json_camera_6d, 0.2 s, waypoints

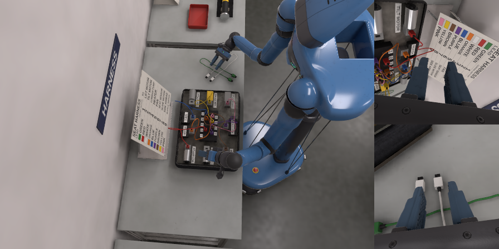R 181 -390 2267, -58 78 24, -72 -63 31, 36. L 82 148 1718, -58 -8 81, -79 -20 -59, 28. Base. Camera 1986, -4 -40 -91
{"right": {"position": [0.181, -0.390, 2.267], "rotation": [-0.392, -0.009, -0.920, -0.716, -0.625, 0.311], "gripper": 0.036}, "left": {"position": [0.082, 0.148, 1.718], "rotation": [-0.202, 0.978, -0.055, -0.786, -0.195, -0.586], "gripper": 0.028}, "base": [0.000, 0.000, 0.000]}

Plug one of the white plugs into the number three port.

{"right": {"position": [0.181, -0.389, 2.268], "rotation": [-0.392, -0.008, -0.920, -0.716, -0.626, 0.311], "gripper": 0.036}, "left": {"position": [0.083, 0.149, 1.717], "rotation": [-0.202, 0.978, -0.055, -0.786, -0.195, -0.586], "gripper": 0.028}, "base": [0.000, 0.000, 0.000]}
